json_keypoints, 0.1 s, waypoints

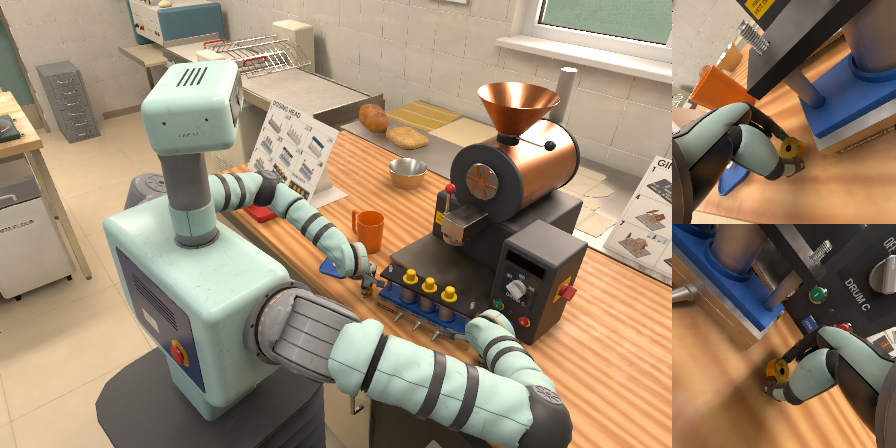R 479 -319 15, 0 0 -100, 99 13 0, 14, tips 13 21 104, 13 58 105, 6 37 53. L 460 27 16, 0 0 -100, -93 -37 0, 14, tips 13 -21 104, 13 -58 105, 5 -38 53. Base. Camera -247 -559 870, 58 58 -57, 70 -71 -1
{"right": {"points": [478.9, -319.2, 135.3, 461.9, -321.3, 15.3, 495.2, -316.9, 15.3], "thumb": [13.1, 21.3, 104.1], "index": [13.0, 57.5, 105.1], "middle": [5.6, 37.5, 52.8]}, "left": {"points": [460.1, 27.3, 135.7, 444.0, 20.8, 15.7, 476.1, 33.6, 15.7], "thumb": [13.0, -21.2, 104.4], "index": [12.9, -58.2, 105.4], "middle": [5.5, -38.3, 52.6]}, "base": [0.0, 0.0, 0.000]}

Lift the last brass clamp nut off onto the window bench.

{"right": {"points": [479.4, -319.0, 131.5, 469.0, -320.8, 11.5, 488.8, -318.1, 11.4], "thumb": [13.1, 24.3, 104.1], "index": [13.0, 55.5, 105.1], "middle": [5.6, 37.5, 52.7]}, "left": {"points": [460.6, 27.2, 135.4, 450.6, 23.5, 15.4, 469.7, 31.3, 15.3], "thumb": [13.3, -24.2, 104.4], "index": [13.8, -55.3, 105.4], "middle": [5.5, -37.3, 53.4]}, "base": [0.4, -0.6, 0.000]}
